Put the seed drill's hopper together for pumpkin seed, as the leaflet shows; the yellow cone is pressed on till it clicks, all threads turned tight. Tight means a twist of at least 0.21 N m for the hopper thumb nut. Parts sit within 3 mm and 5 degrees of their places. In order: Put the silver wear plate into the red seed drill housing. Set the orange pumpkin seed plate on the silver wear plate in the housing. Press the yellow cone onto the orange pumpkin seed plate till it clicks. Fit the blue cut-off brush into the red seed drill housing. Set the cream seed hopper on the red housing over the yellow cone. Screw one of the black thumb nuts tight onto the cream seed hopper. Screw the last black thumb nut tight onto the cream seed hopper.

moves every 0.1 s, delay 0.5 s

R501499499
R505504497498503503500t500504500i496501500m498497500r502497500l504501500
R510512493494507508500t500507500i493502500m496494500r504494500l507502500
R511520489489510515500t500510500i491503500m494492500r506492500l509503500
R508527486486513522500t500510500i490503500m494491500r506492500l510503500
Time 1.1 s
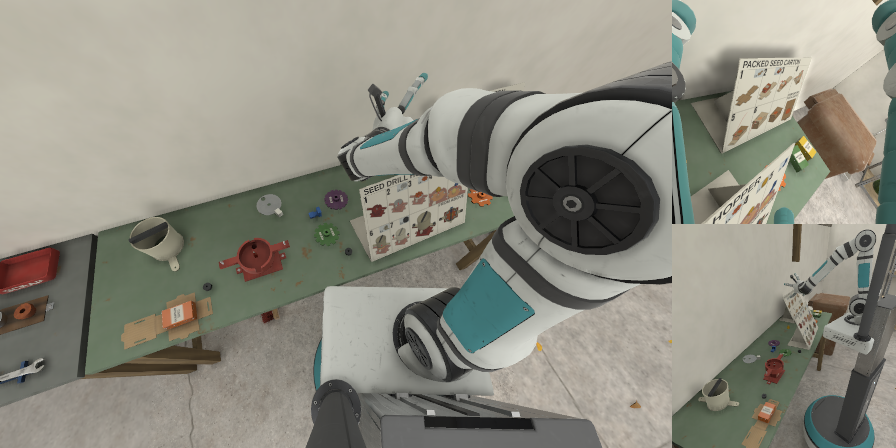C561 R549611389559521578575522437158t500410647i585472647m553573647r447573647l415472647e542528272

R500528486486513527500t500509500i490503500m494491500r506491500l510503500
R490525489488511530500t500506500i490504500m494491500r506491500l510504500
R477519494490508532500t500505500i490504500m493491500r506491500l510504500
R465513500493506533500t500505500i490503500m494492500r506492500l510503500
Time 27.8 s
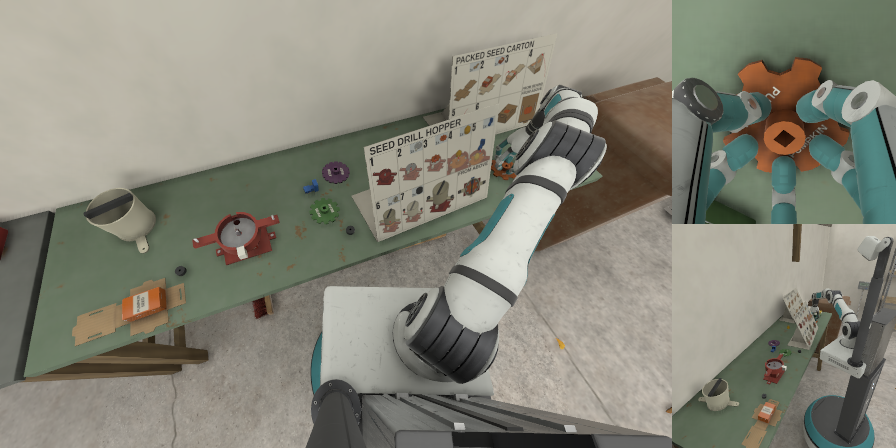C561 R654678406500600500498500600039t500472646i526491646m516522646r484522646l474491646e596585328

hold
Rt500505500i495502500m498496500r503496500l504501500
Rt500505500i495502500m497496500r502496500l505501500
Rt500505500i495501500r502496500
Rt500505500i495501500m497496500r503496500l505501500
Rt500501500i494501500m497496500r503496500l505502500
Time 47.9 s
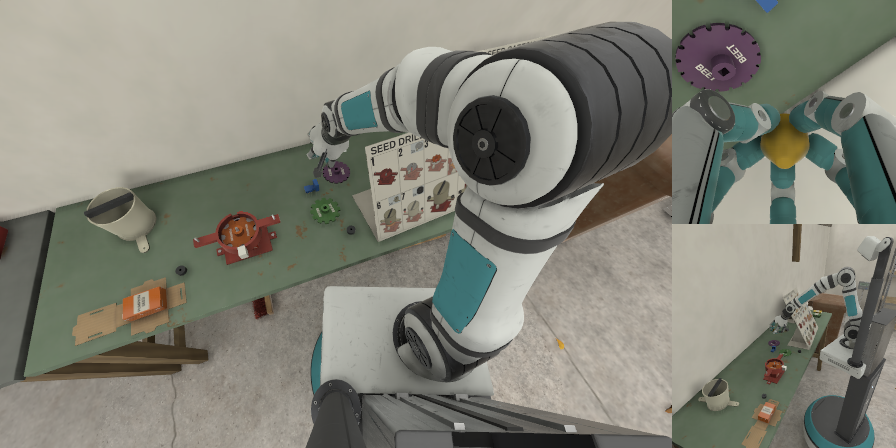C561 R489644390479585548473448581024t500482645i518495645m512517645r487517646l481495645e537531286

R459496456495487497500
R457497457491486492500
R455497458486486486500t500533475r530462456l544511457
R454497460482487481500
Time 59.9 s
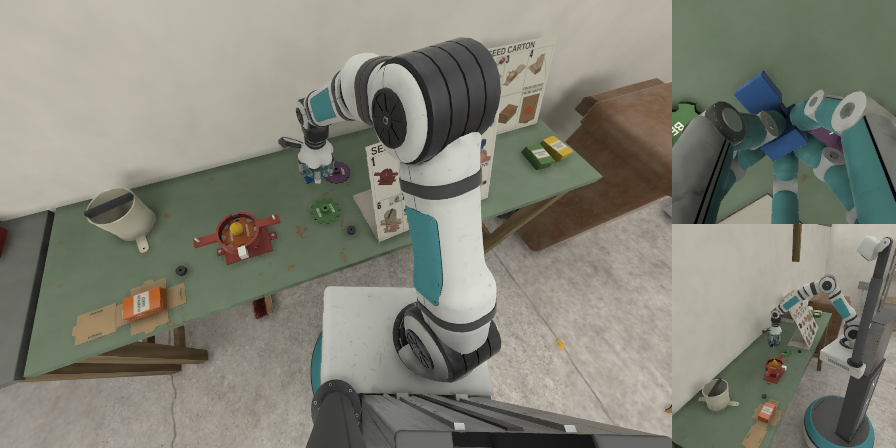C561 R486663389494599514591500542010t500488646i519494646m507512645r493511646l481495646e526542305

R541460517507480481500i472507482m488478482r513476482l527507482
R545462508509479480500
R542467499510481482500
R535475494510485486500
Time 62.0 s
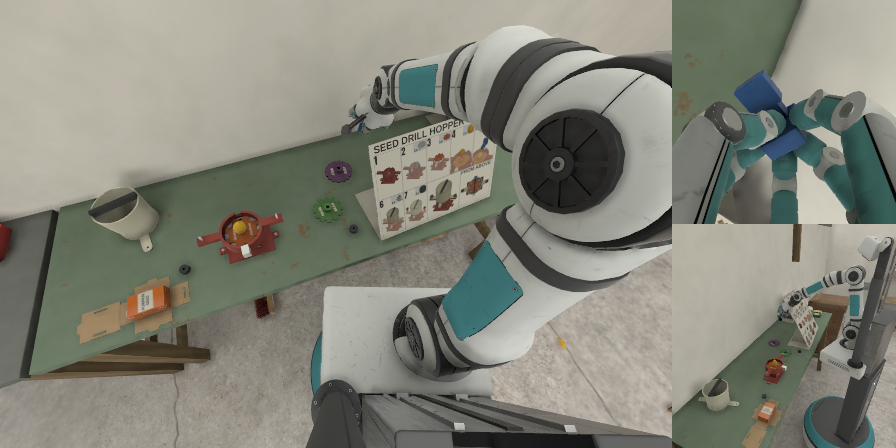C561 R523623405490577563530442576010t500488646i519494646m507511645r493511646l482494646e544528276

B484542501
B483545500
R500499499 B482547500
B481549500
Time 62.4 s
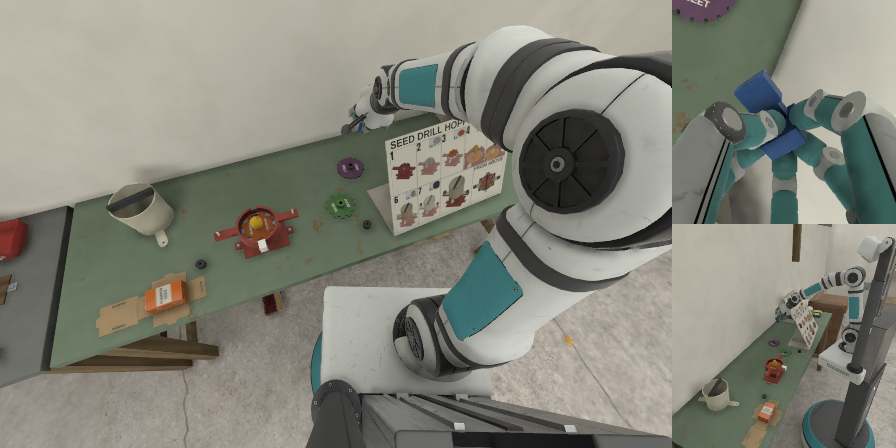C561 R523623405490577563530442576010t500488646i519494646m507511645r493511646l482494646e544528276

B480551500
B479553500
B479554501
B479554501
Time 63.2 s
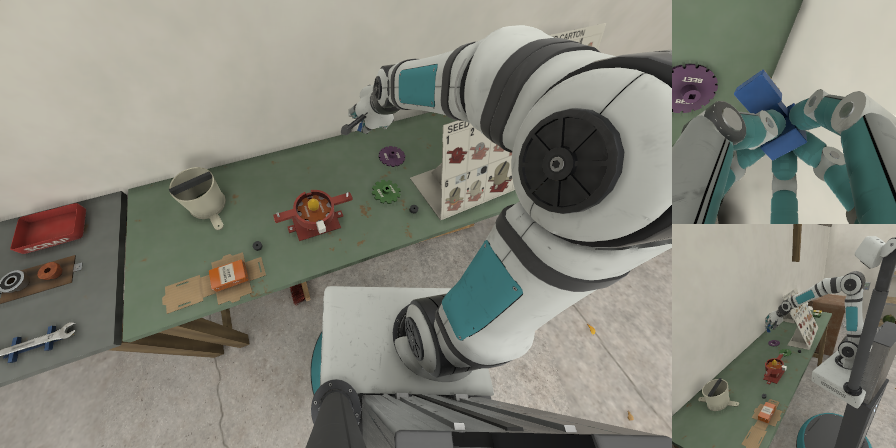C561 R523624405490577563530442576010t500488646i519494646m507511645r493511646l482494646e544528276

B480552500
Rm491478484r508477485 B480550501
B481548501
B482546500
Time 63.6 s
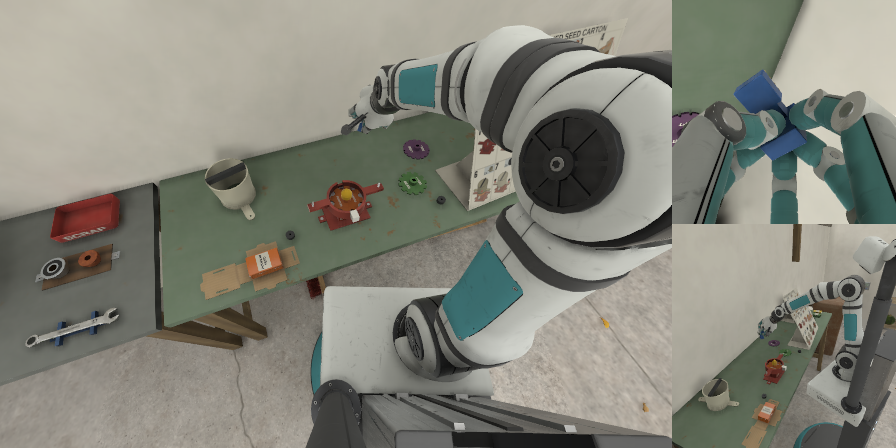C561 R523623405490577563530442576010t500487646i519493646m508511645r493511646l482494646e544528276

B483543500
B484540500
B486537500
B487533500
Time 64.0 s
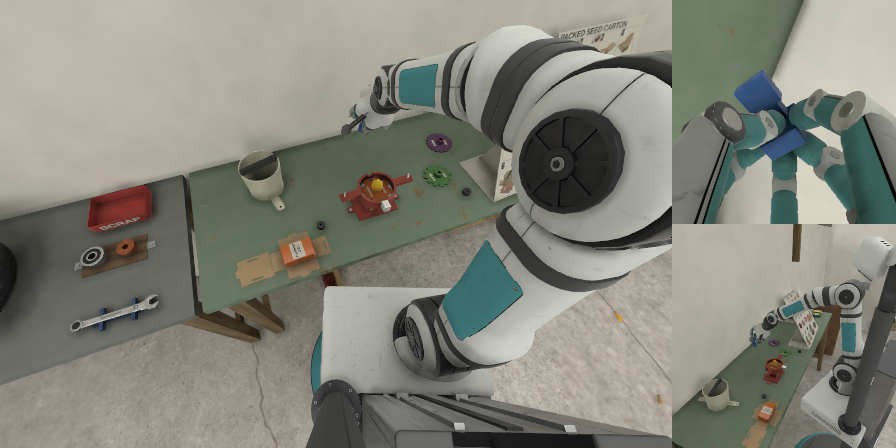C561 R523623405490577563530442576010t500487646i519493646m508511645r493511646l482494646e545528276

B489529500
B490525500
Rm492478485r507477486 B492521500
B494516500
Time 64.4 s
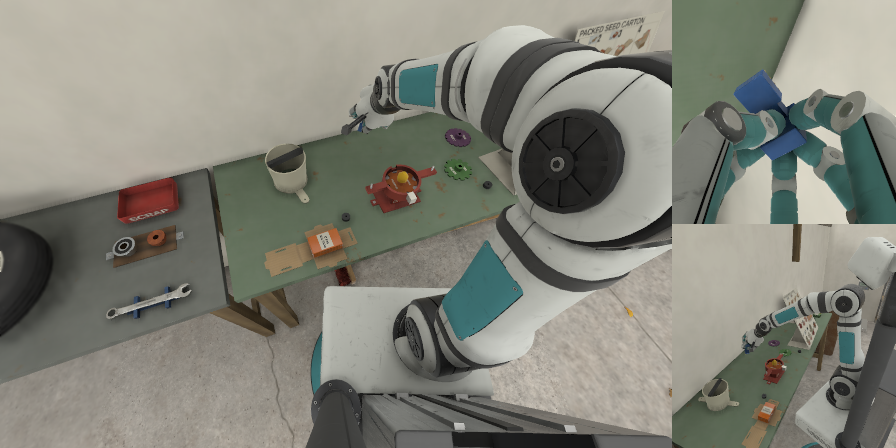C561 R523623405490577563530442576010t500487646i519493646m508511645r493511646l482494646e545528276

B496512500
B497507500
hold
hold
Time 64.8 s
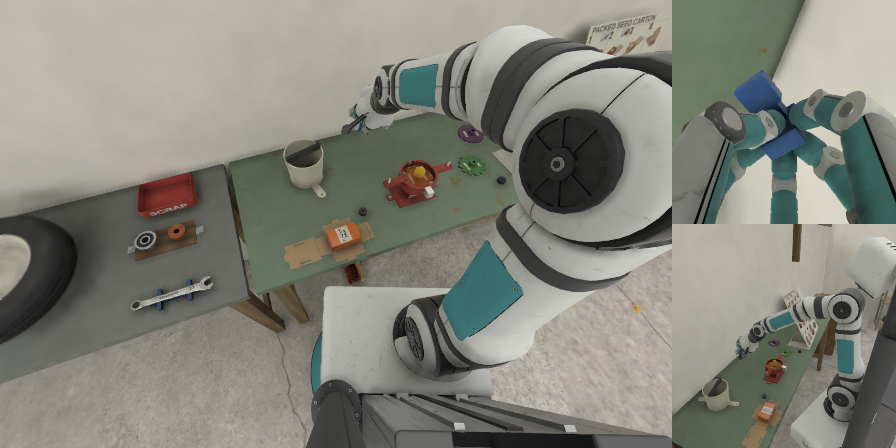C561 R524623405490577563530442575010t500487646i519493646m508511645r493511646l482494646e545528276

hold
hold
hold
hold
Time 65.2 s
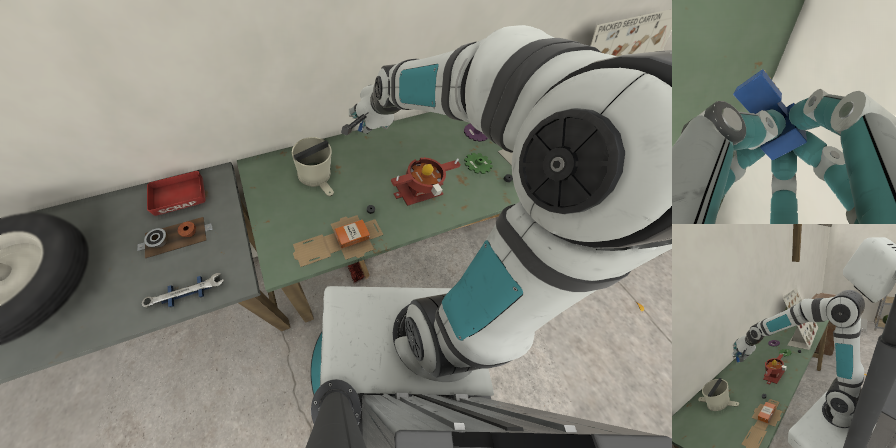C561 R524623405490577563530442575010t500487646i519493646m508511645r492511646l482494646e545528276

hold
R504499499500499499500
R517501498501496494500t500523484m493478485r506477486l529506479
R533503496502493489500
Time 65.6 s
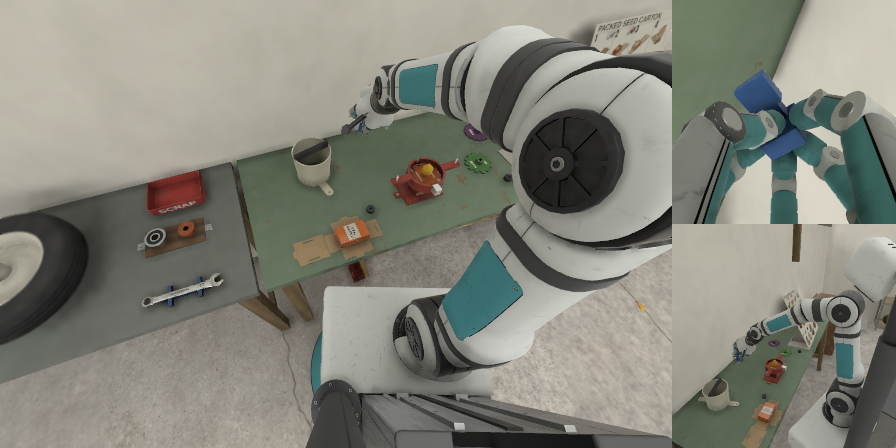C561 R523623405490577563530442576010t500487646i519493646m508511645r492511646l482494646e544528276

R547506495502489484500
R555511495501487481500
R557516496496487481500
R555519496488487482500
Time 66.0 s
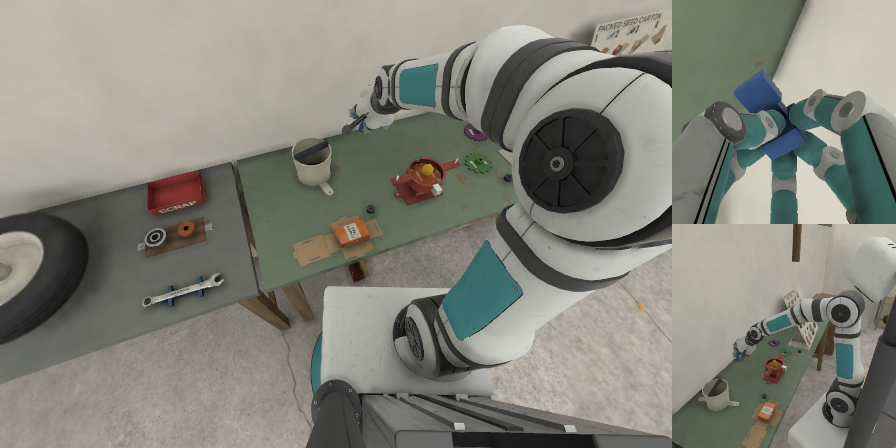C561 R524624405491577563527441576010t500487646i519493646m508511645r492511646l482494646e545528276

R547518498478487486500
R538516499470489492500
R530516500466490497500
R525518501466492500500i471506482r505478487l529506480
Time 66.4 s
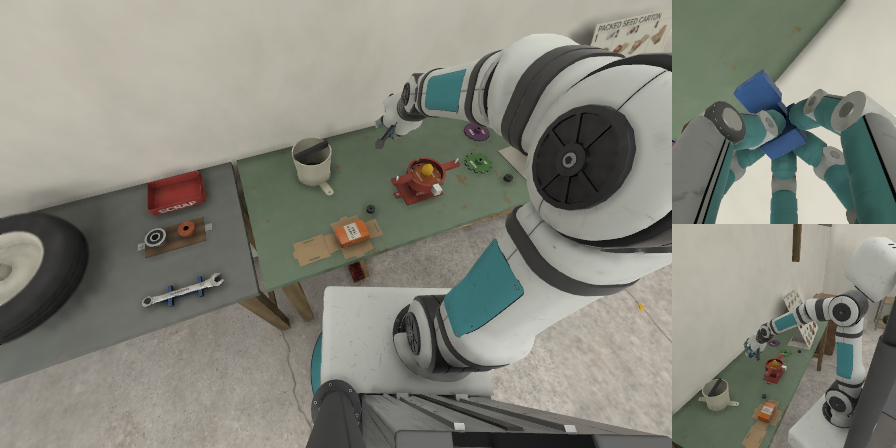C561 R545628403499577563499437577010t500488646i519493646m508511645r492511646l482494646e546528275

R518522501474494501500
R511525499485496501500
R505516498494498500500
R502504498498500500500
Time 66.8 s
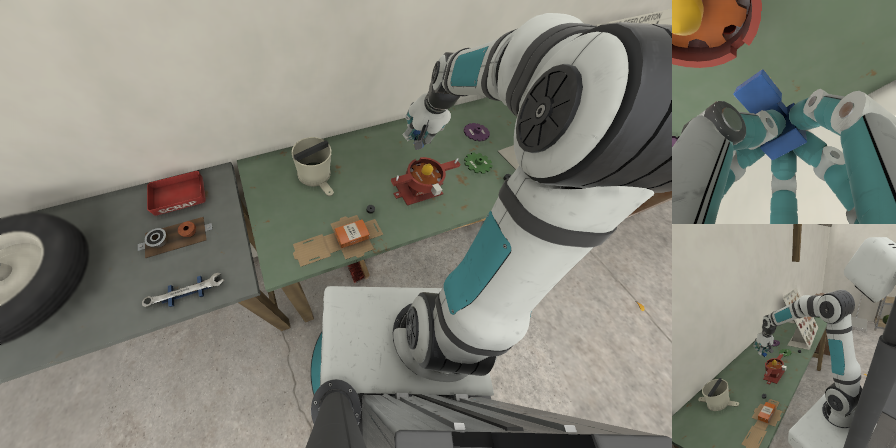C561 R564636401503594533475469592010t500488646i519493646m508511645r492511646l482494646e550531287

Ri471506481m494479486
hold
R500500500
R498500500
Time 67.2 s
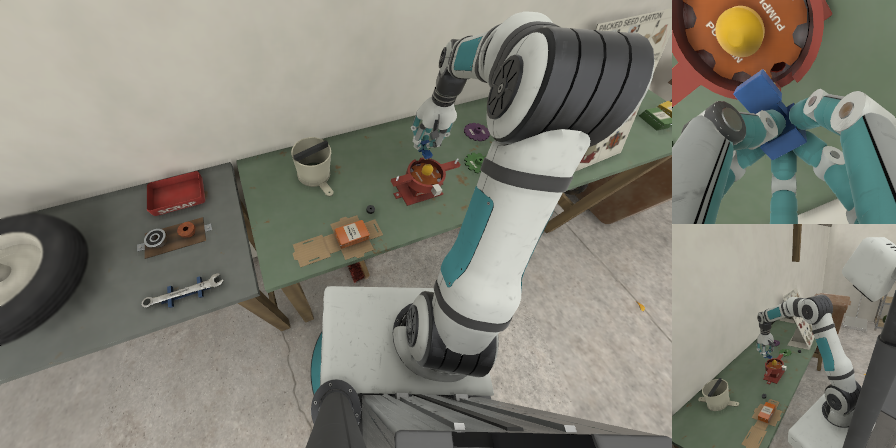C561 R570646400500600501467499594010t500488646i519493646m508511645r492511646l482494646e554540307

R496501500
R495501499499499500500
R495501499
R495501500
R496502499499500499500
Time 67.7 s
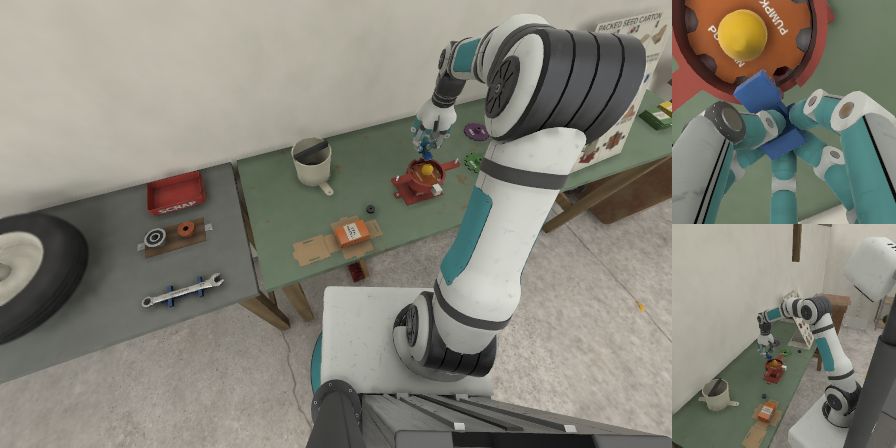C561 R570647400500600500467500594010t500488646i519493646m508511645r492511646l482494646e555542309

R498503499
R500503499500500500500i471505481r504478488l530506479
R502503499
R502504499
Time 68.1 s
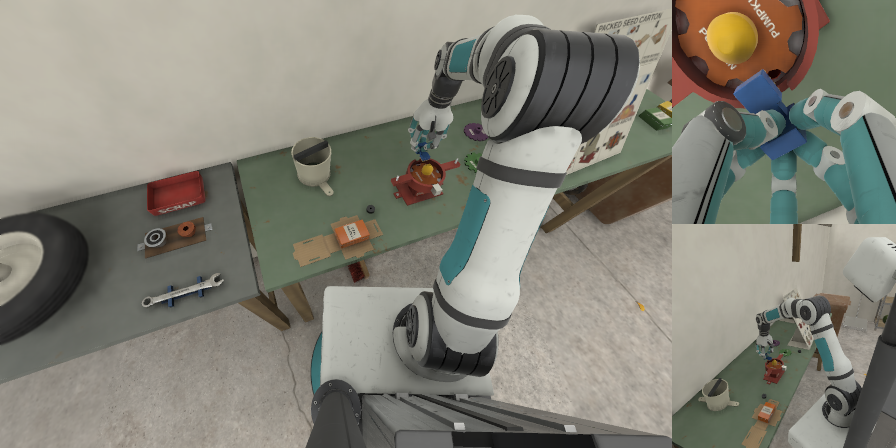C561 R568647401500600499467501594010t500488646i519493646m508511645r492511646l482494646e554542310

R501504499m495479486l529505480
R500503499
R500503499
R500503499
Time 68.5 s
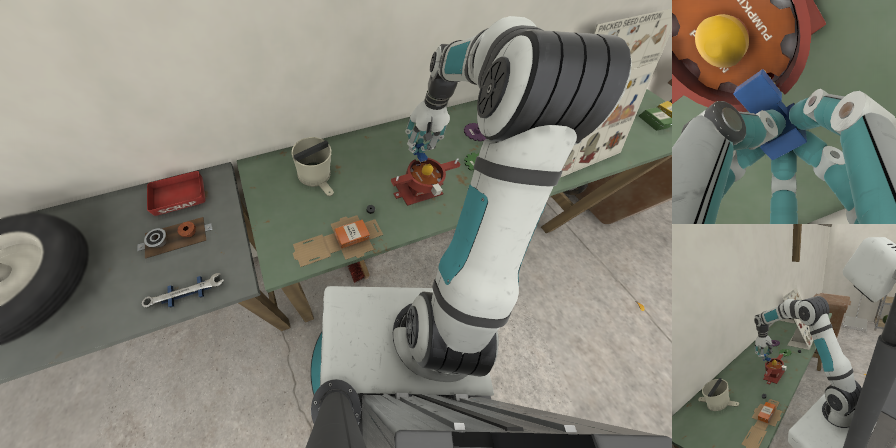C561 R567649401501600498466502594010t500488646i519493646m508511645r492511646l482494646e554542311

R501503499
R501503499
R502502499
hold
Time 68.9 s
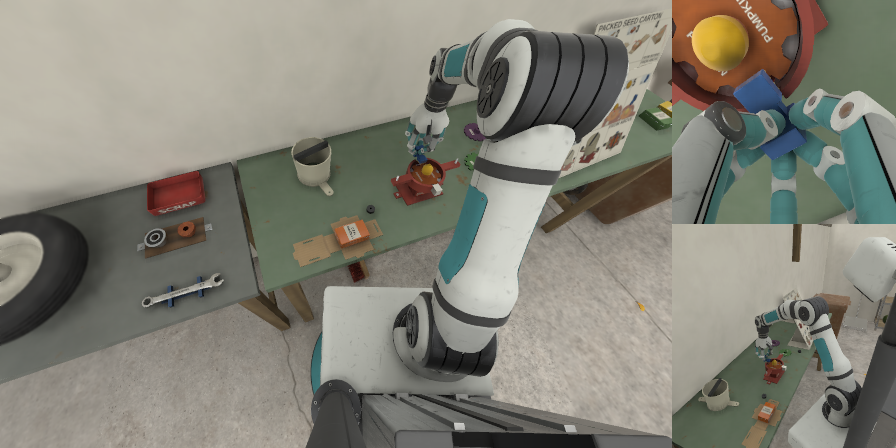C561 R567651401501600498466502594010t500487646i519493646m508511645r492511646l482493646e554543311

R501500499
R500500499
R498500499
R498500498
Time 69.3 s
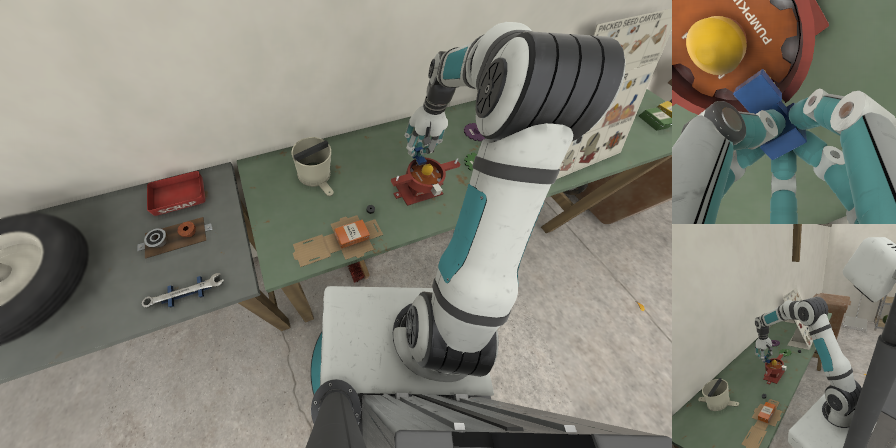C561 R567653401501600498466502594010t500487646i519493646m508511645r492511646l482493646e554543312

R500500498
R501501499
R501503499
R501503499
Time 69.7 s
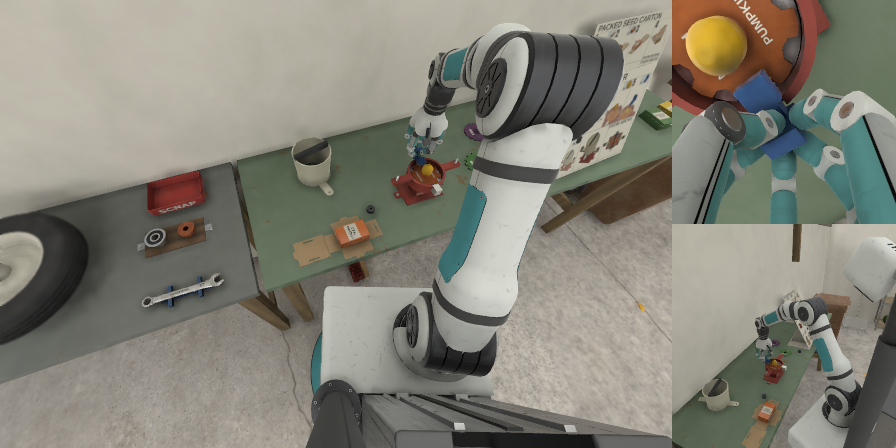C561 R567653401501600498466502594010t500487646i519493646m508511645r492511646l482493646e554544312

R501503499
R501503499
R501503499
R501502499t500524483m495480487r504479488l530505479
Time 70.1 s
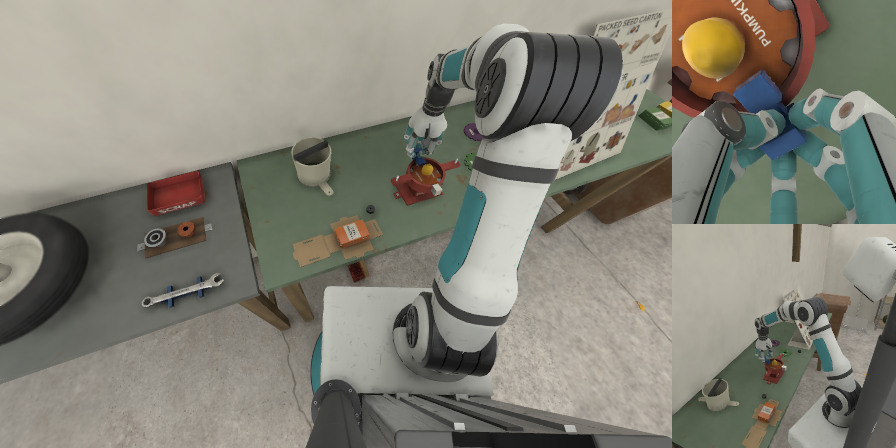C561 R567654401501600498466502594010t500487646i519493646m508511645r492511646l482493646e554544312

hold
hold
R500499498t500514491i483502491m496489493r504489494l517503490
Rt500501499i498500499m500499499r500499499l502500499
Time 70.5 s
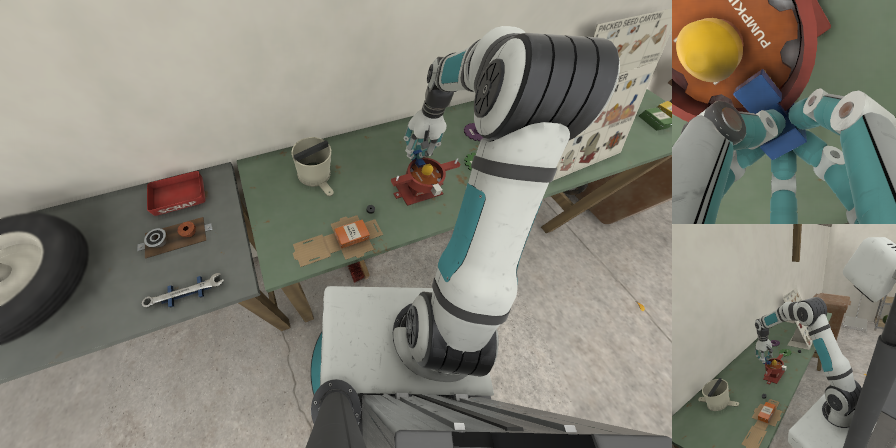C561 R567656401501600498466502594010t500487646i519493646m508511645r492511646l482493646e554544313

Rt500499500i501500500m501500500r499500500l499500500
Rm501500500r499500500
R501499499t500500499m501500500r499500500
Rt500500499i500500499m501501500r499501500l500500499
Rt500496499i504499499m503503499r497503499l497498499
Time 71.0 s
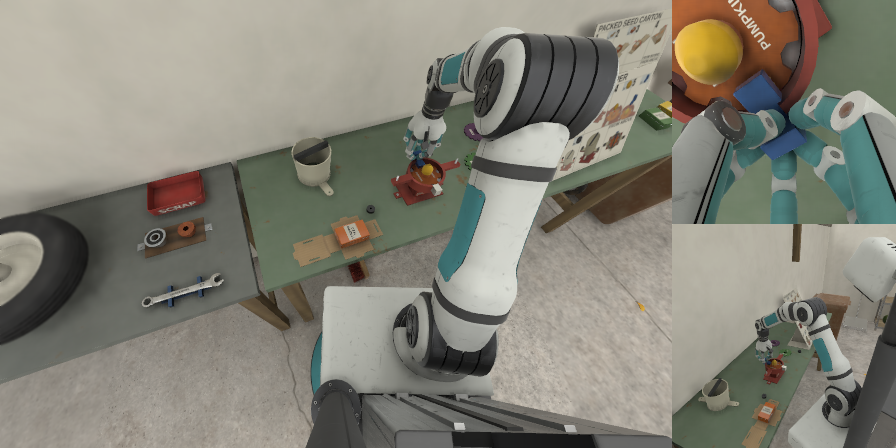C561 R567656401501600498466502594011t500487646i519493646m508511646r492511646l481493646e554544313

Rt500489500i508497500m506508500r493509500l491497500
R500498499t500485500i512496500m508510500r491511500l487496500
Rt500486501i512496501m508511501r491512501l487496501
R500497499m506508501
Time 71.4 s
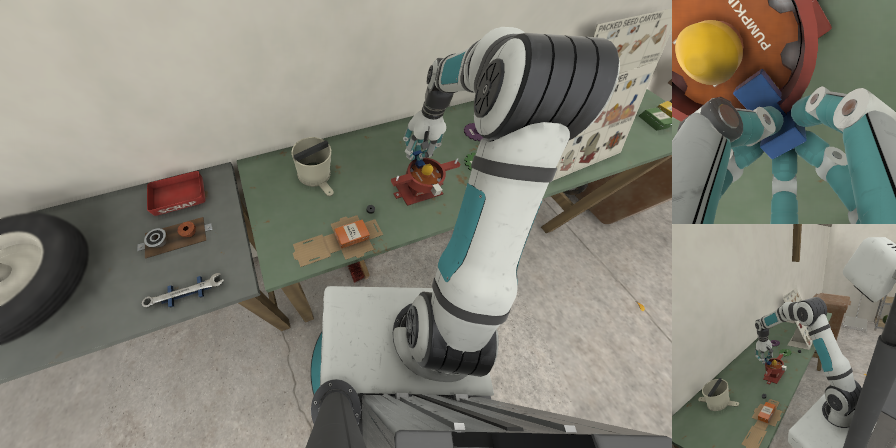C561 R567656401501600498466502594015t500485647i521493647m509513646r492512647l479493646e554544313

R501495499i503499500l497499500
R501483499t500499500l500501500
R501471499i498501500l502501500
R501465499i498501500l502501500
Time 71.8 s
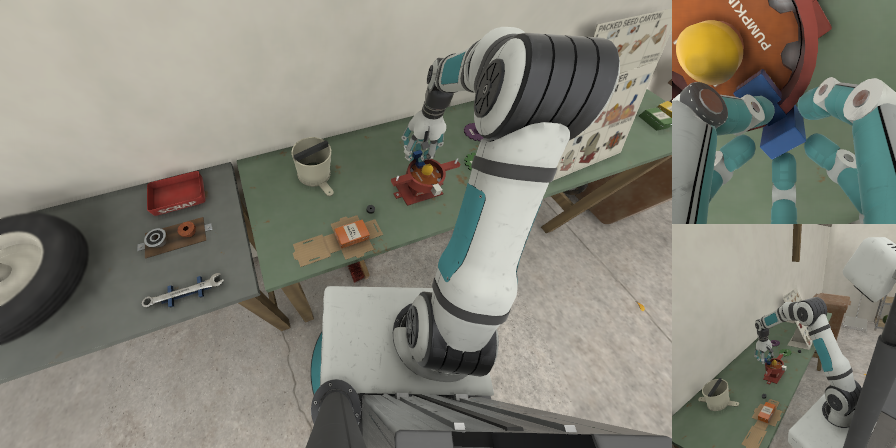C561 R567656401501600498466502594036t500473646i530490646m515520646r485521646l470490646e554544313

R500467499i497501500l503501500
R500480499
R501493499
hold
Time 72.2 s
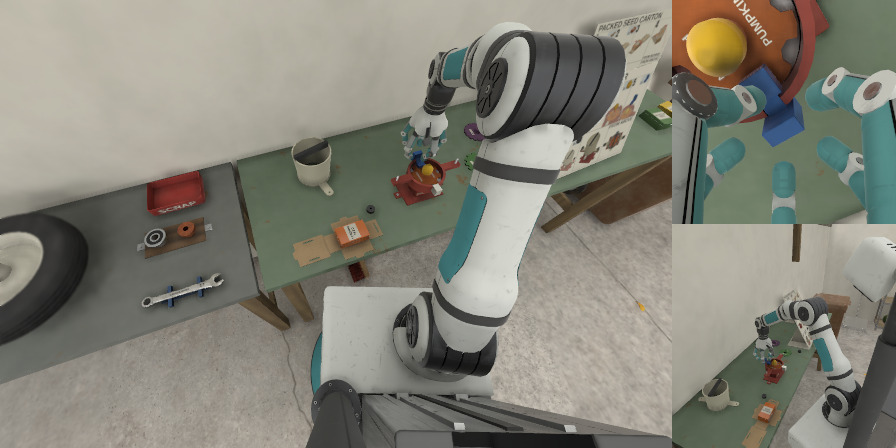C561 R567651400501600498466502594049t500467647i535488646m519526647r481527647l465489646e554543312

hold
hold
hold
hold
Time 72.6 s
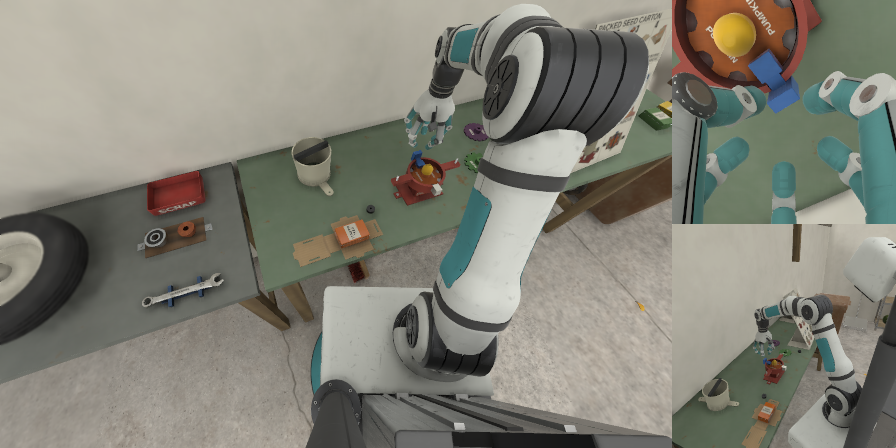C561 R567640401501600498466502594050t500467647i532489646m519527647r480527647l468490646e553540308

R500500498
hold
R500499499
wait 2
Rt500497501i504499502m502502501r499502501l496499502
Rt500483504i520494505m510513504r491513504l480493505
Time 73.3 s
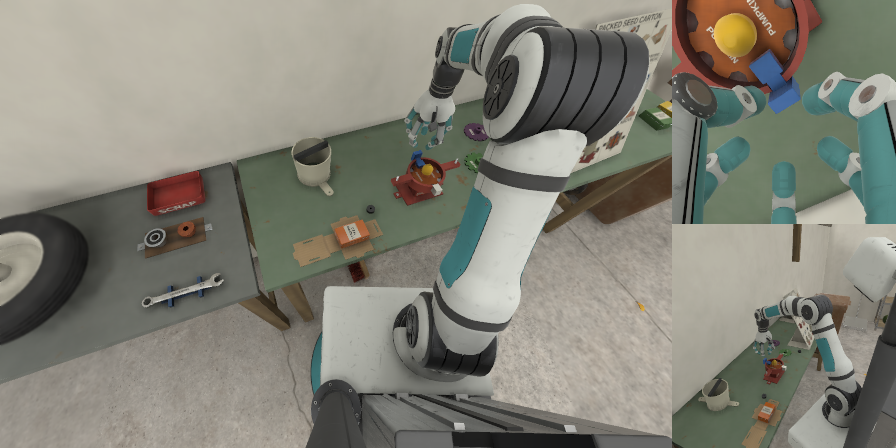C561 R567640400501600498466502594050t500467647i532489646m519527647r480527647l468490646e553540307

Rt500467504i548485502m522530504r479530504l452484502
Rt500453500i568478487m528539500r472539500l432478487
Rt500459496m525535496r475535496
Rt500473495
Ri514495491l485495490
Ri510497493l491497494
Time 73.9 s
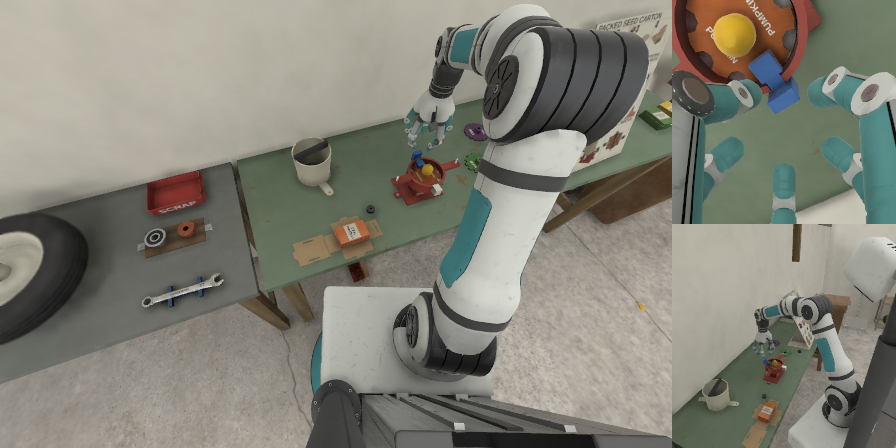C561 R567640400501600498466502594066t500458650i542486650m524533649r476533649l458486650e553540307

Rt500499500i508497494l494498495
Ri506498495l495498496
R495498498504499499500t500507500m498497500r501497500l496499497
R485495497511498497500t500511500m496494500r504494500
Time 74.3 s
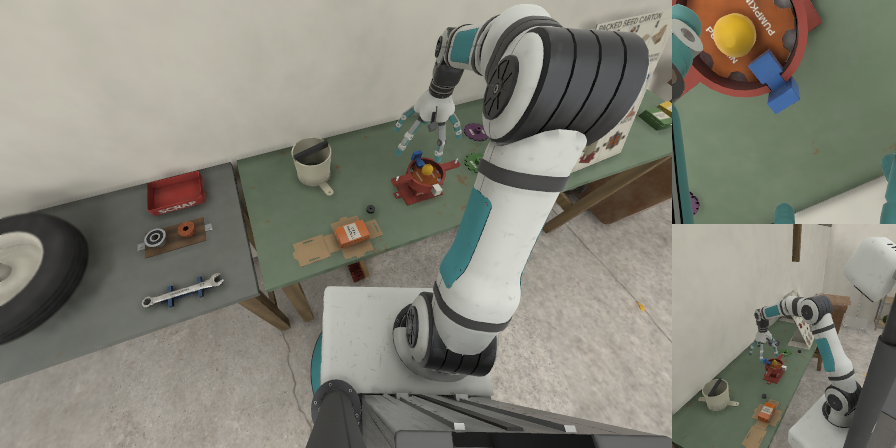C561 R567640400501600498466502594158t500411647i602467637m552571647r449571648l398467637e553540307

R471492496520498494500t500512500m494492500r505492500
R460490496528497492500t500510500m494492500r506492500
R456489495529496494500t500507500m494492500r506492500
R458490496525496496500t500505500m494491500r506492500
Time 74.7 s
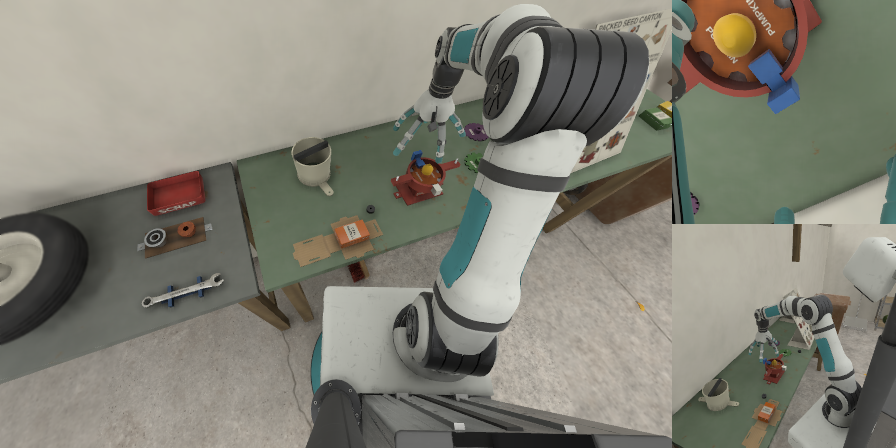C561 R567640400501600499466501594158t500409647i612464630m553573647r448573647l390464631e553540307

R462492498521497497500t500504500m494491500r506492500
R462493498517496498500t500505500m494491500r506492500
R460493497514496499500t500506500m493491500r506492500
R458494497512497499500t500507500m493491500r506492500
